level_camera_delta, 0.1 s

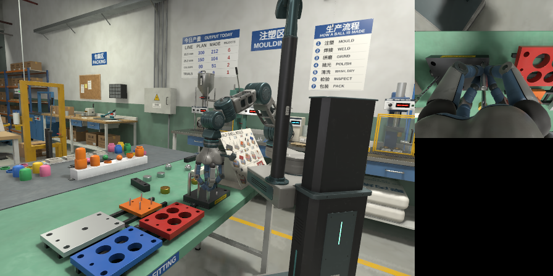R 19 319 865, -1 100 0, -98 -1 -21, 7, tips 0 -13 156, 13 0 157, 0 13 156, -14 0 156. Base. Camera 1207, 1 15 99, 100 -5 0

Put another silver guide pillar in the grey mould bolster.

R500501501500500500493t500499500i501500500m500501500r499500500 B500500500
